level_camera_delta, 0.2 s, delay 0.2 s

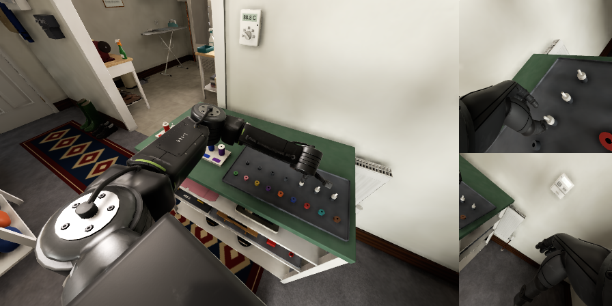R 534 276 -87, 0 100 0, 61 0 79, 81, tips 13 -10 103, 18 89 104, 3 90 105, -11 90 102, -24 88 86. L 294 491 345, 3 100 3, -71 4 -71, 17, tips 12 -19 105, 13 -60 106, 5 -37 62, -8 -34 56, -18 -33 50. Base. Head 38 46. Camera 559, 0 72 70, 100 0 0

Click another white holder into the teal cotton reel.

R500500500 L500503500500500500499t500501500i500500500m500500500r500500500l500500500 B500500500 E499500
